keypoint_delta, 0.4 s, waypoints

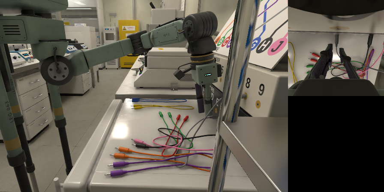R 197 220 503, 20 98 0, -2 0 -100, 20. Base. Camera 309, 0 33 94, 100 0 0

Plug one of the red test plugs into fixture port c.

R460478525479498520519498530
